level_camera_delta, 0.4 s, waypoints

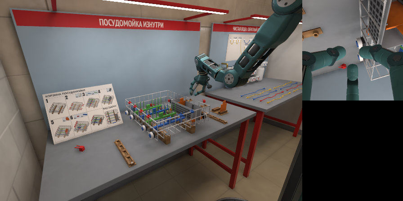R 291 320 1011, -37 89 26, -91 -41 10, 25, tips 0 -21 152, 18 10 152, -18 11 152. Base. Camera 505, -1 34 94, 100 4 0

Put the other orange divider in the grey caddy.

R537525515498550515501t500500500i500500500m499500500 B500500500
